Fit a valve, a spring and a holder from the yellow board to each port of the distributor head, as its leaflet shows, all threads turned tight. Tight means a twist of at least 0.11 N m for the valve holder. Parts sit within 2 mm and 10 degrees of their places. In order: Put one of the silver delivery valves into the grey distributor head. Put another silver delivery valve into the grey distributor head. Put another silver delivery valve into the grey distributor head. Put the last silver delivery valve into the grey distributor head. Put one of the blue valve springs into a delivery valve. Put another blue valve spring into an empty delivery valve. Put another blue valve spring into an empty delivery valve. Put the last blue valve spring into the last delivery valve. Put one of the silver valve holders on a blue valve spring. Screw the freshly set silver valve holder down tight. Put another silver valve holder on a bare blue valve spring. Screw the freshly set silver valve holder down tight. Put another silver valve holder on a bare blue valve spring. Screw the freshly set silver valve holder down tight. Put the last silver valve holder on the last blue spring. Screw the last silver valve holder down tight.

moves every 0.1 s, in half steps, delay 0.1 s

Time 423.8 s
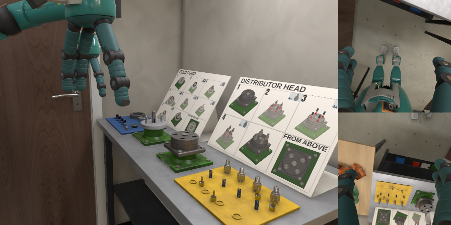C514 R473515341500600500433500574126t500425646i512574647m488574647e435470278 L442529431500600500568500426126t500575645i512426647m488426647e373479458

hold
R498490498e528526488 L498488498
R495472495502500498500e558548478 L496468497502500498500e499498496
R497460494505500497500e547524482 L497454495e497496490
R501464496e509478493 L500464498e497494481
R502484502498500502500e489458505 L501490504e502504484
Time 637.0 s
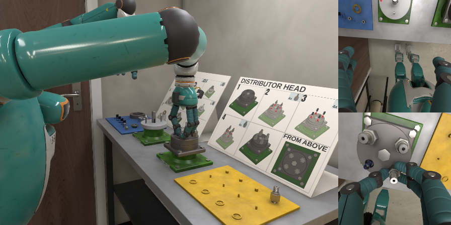C514 R513563436500600500568500427009t500483644i512508646m488510646e501494364 L461522484500600501548501412126t500575645i512426647m488426647e399483519

R500500500500500500500
hold
hold
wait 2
Rt500518492i500486493m500485493
Rt500508497i500494497m500493497
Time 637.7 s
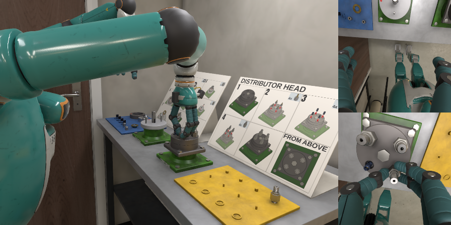C514 R513563436500600500567499426009t500483644i512508646m488510646e501495364 L461522484500600501548501412126t500575645i512426647m488426647e399483519

Rt500499500i500501500m500501500
Rt500498500i500502500m500502500
Rt500497500i500503500m500503500
Rt500497500i500503500m500503500
Rt500495500i500511500m500508500
Ri500513500m500509500
Rt500499500m500506500
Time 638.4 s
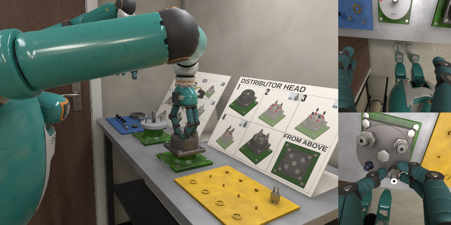C514 R513563436500600500566500425019t500478645i512513646m488515646e501495364 L461522484500600500548501412126t500575645i512426647m488426647e399483519

Rt500502500i500504500
hold
hold
hold
R500486500
R500468498
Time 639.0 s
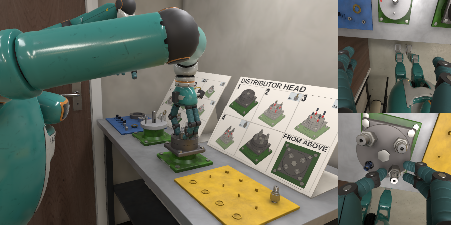C514 R513563436500600500566500425026t500478645i512522646m488521646e501495364 L461522484500600500548501412126t500575645i512426647m488426647e399483519

R505448495
R511436490i500499500m500499500
R521436480500486500500t500503500i500496500m500496500
R532446468500468500500
R543464459500442500500t500499500i500500501m500500501e501490467
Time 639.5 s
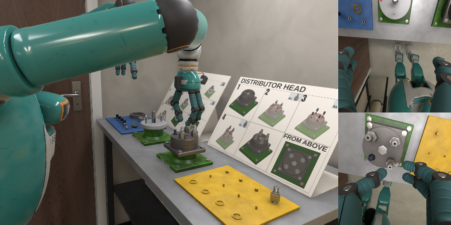C514 R516550434500600500569500428025t500479645i512521646m488520646e500489361 L461521484500600500548501412126t500575645i512426647m488426647e399483519

R551486450500414498500t500506499i500495499m500495499e505500462
R552502446500396498500t500499501i500501500m500499500e508512459
R554510445500392498500t500506498i500495498m500495498e509520461
R554512445500392498500t500499500i500500501m500500501e509520463
R554514447500392498500t500505499i500496499m500496499e506520466
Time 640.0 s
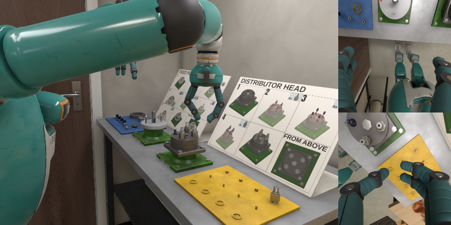C514 R528547421500600500600500496018t500482645i512517646m488516646e501490351 L461522484500600500548501412126t500575645i512426647m488426647e398483519

R553520449500392498500t500508497i500493498m500493498e505520470
R553520449500392498500t500498501i500501500m500502500e504520474
R552524446499392498500t500496502i500503501m500504501e505522477
R551522448499392498500e503520478
R553524449500392498500e502518482
